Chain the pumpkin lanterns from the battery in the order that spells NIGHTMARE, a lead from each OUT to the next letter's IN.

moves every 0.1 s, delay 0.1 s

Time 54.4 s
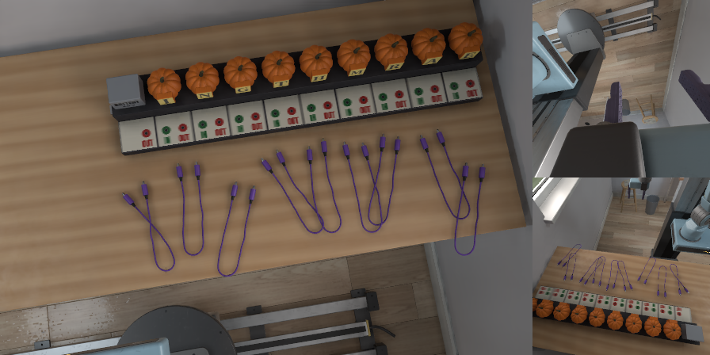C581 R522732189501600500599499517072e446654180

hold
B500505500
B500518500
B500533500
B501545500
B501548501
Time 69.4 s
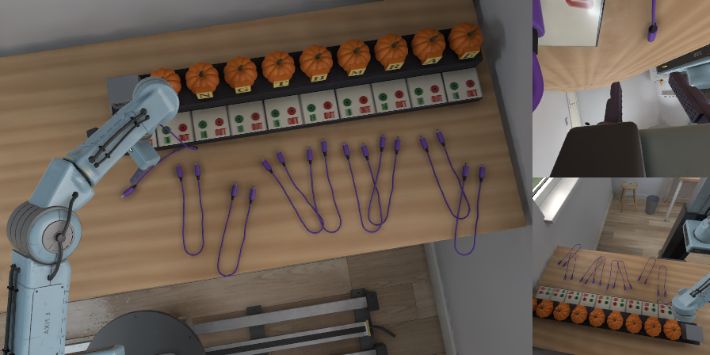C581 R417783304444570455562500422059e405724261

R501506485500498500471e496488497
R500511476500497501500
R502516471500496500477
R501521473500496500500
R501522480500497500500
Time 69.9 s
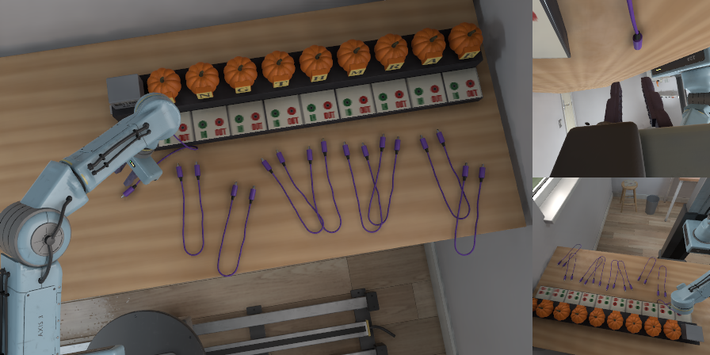C581 R418788295445569453565500424022e401719259

R501523489
R501522496
R500517500
R500511500
R500507500
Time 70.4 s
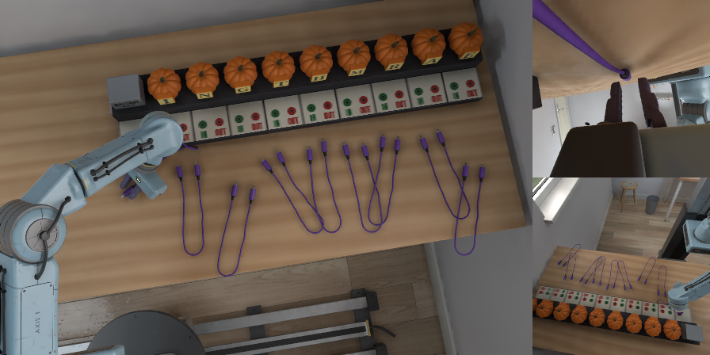C581 R418799289446569452567500426022e399723261

R500504500
R500503500
R500503500
hold
R500501500
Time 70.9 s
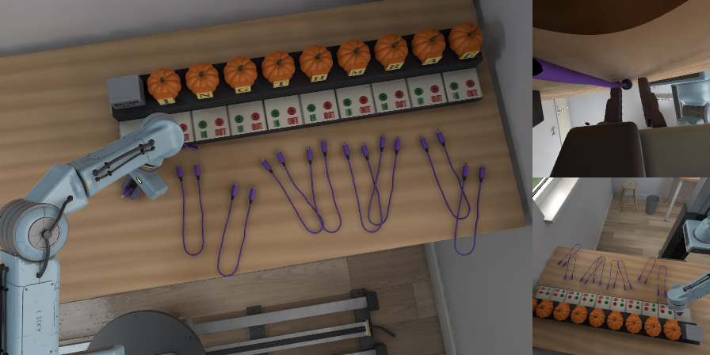C581 R418801289446569452567500426022e399725261

R500501500500500500478
hold
hold
hold
hold
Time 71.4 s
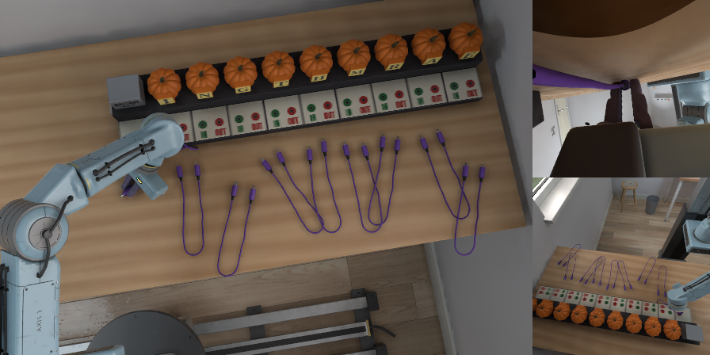C581 R418801289446569452567500426011e399725261

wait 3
R500498500
R500494500
R500484500
R500476500501499500500e497484495
R501472501504497498500
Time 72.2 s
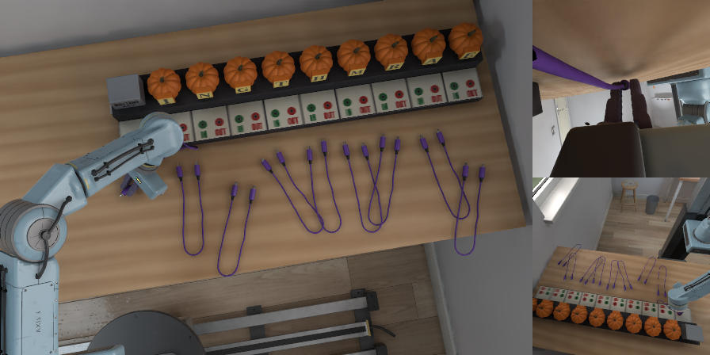C581 R418798289446569452567500426011e399723261

R503470504509495496500
R513470510518491494500
R523473518526487491500
R533480528532484489500
R540488534535483488500e498485492
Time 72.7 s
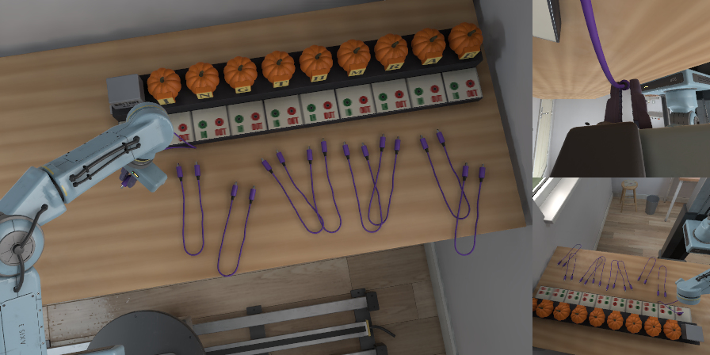C581 R424783294459584465577512437011e394709255

R545495538537482487500e502489494
R546498540539482486500e508490495
R547500540539482486500e516491495
R546501538538483487500e524493495
R541501534536484488500
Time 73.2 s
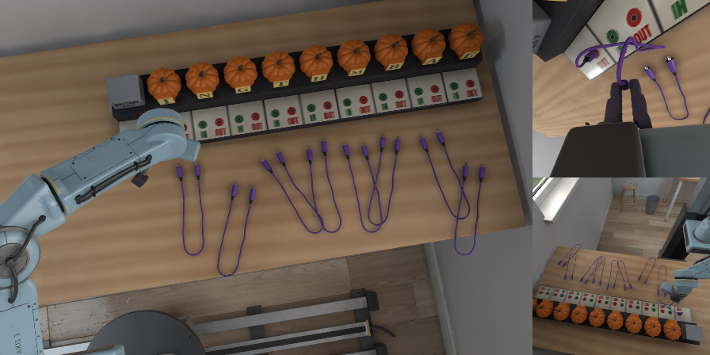C581 R446779314483597519596521480011e398703252

R535501529533485488500
R524504521528488490500
R514507512522491493500
R507510505514494495500
R502512501507497498500
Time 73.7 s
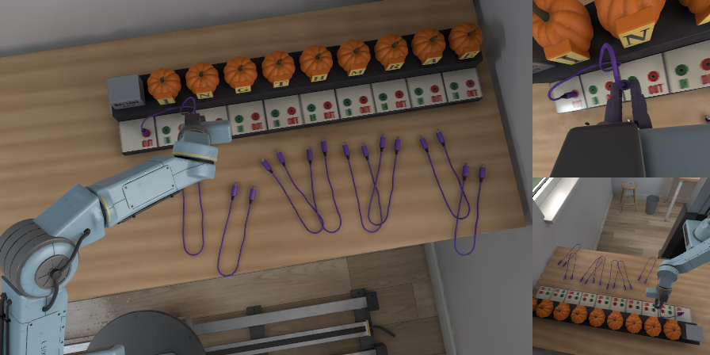C581 R462781327489576564599503513011e414700249

R500511501
R500508500
R499504500
hold
hold
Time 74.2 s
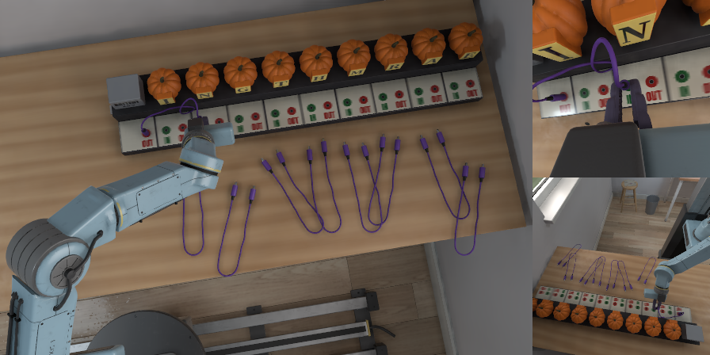C581 R463785327489572568599501516011e417702249

R500501500
R501502500
R501505500
R501508500
R500511500
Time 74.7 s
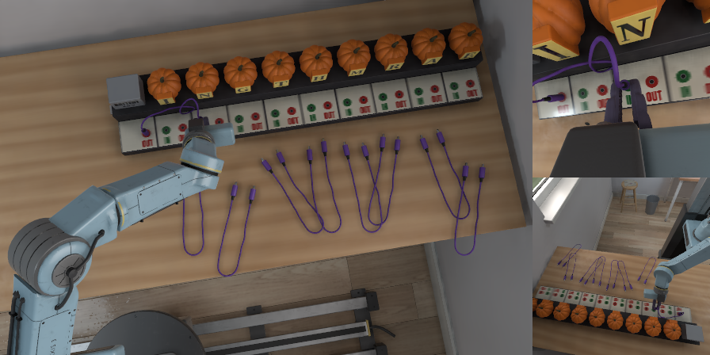C581 R463787327489572568599501516011e417703250

R500512499
R500511499
R501510500
R500511500
R500512500
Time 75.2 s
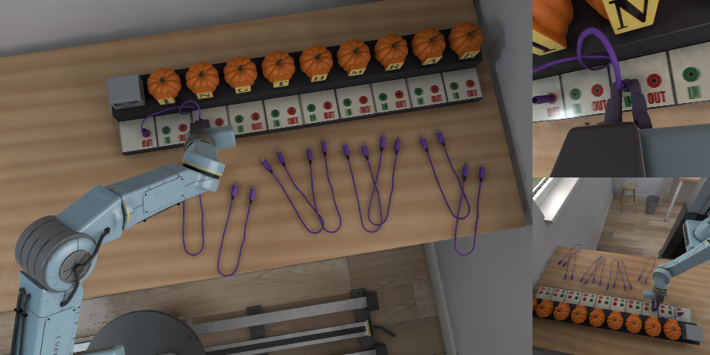C581 R463792327489572569599501516011e418706251

R500512500
hold
R500506500
R500503500e496503502
hold
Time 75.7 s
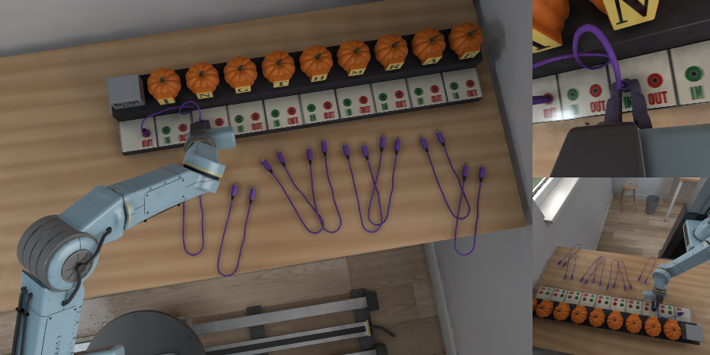C581 R463793327489571569599501516011e419707251

hold
hold
R500501500500500500515
R500500500500500500510
R499500500
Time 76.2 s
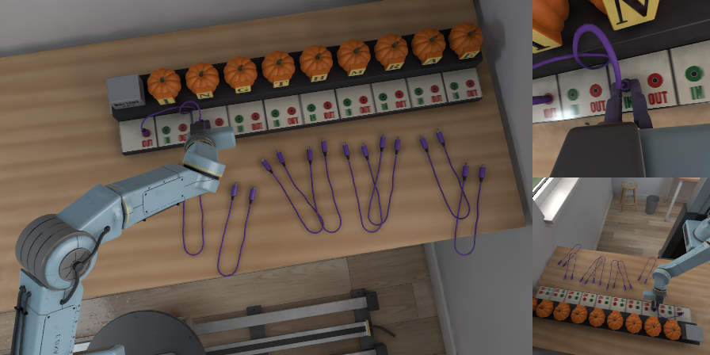C581 R463793327489572569599501516015e418707252

R499499499
R499497497
R500494495
R501488491
R502482486
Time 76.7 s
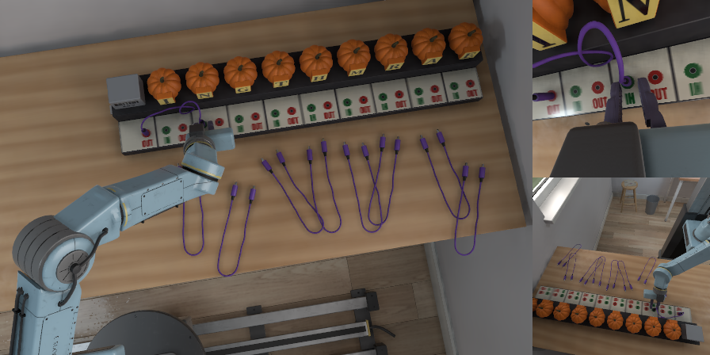C581 R463791326489572569599501516021e418705251

R502479483500502502500
R502479483499505505500
R502479483498510510500
R501481483497515516500
R499487484496522523500
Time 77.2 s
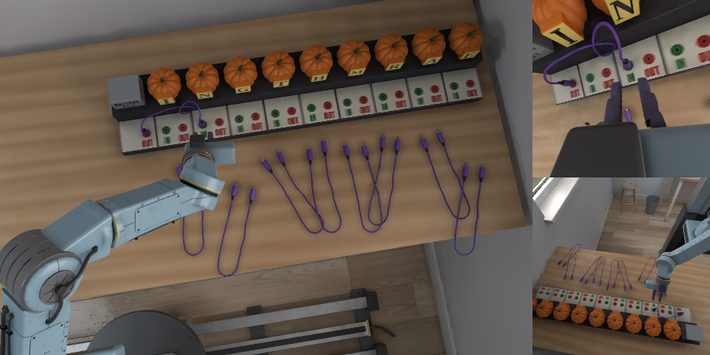C581 R464780317489572569599512504021e417695245

R498492486495528528500
R497496487494532533500
R498497487494534535500
R499497486494535537500
R499497487494535537500e497496498
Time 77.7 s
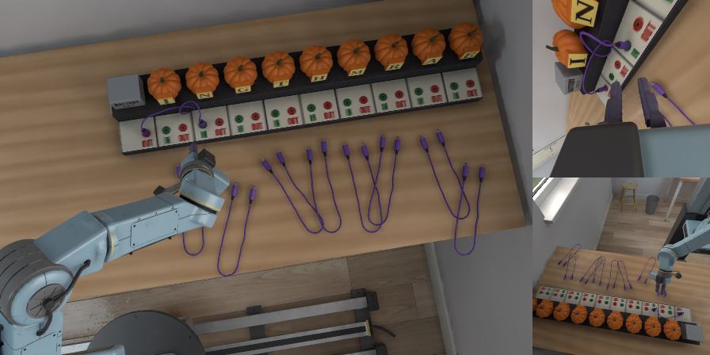C581 R463776309486571569564560452021e416689241

R500497486494536537500
R501498486494535536500
R502498485494536537500
R503499485493536537500
R503499485493535536500
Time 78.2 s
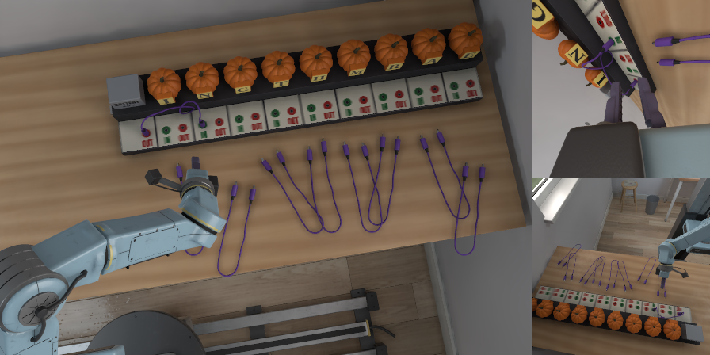C581 R463775301486568572472567431021e415687239

R503501484494535536500
R503508485495534535500
R503516486495531532500
R503522488495525526500
R502524491497520521500
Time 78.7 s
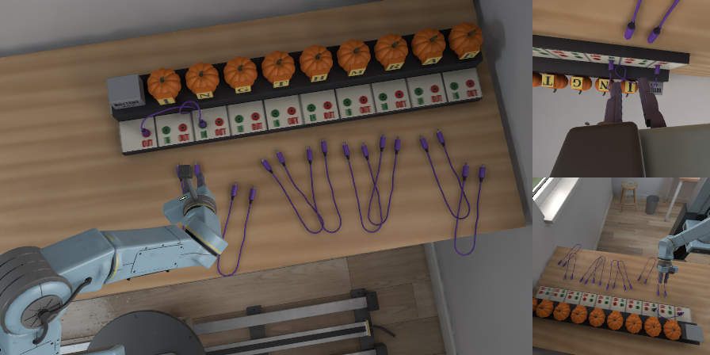C581 R465779293488567573408520466021e416686238

R501526494498514515500
R501523497498508508500
R501517498499504504500
R500510499
R500505500
